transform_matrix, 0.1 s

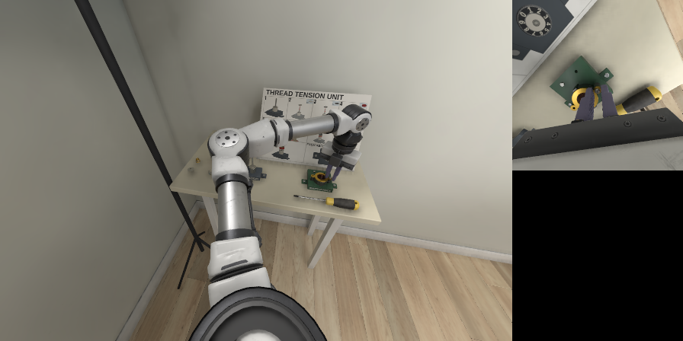R 719 -265 52, 0 0 -100, -62 -78 0, 14. Base. Head 1 42. Camera 253 2 496, 74 2 -67, 2 -100 0
matrix: 0.784 -0.620 0.001 0.719 -0.620 -0.784 0.000 -0.265 0.001 -0.001 -1.000 0.052; gripper: 0.014
base: 0.000 0.000 0.000
head: 0.020 0.737

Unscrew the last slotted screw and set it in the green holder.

matrix: 0.785 -0.620 0.001 0.719 -0.620 -0.785 0.000 -0.265 0.001 0.000 -1.000 0.053; gripper: 0.000
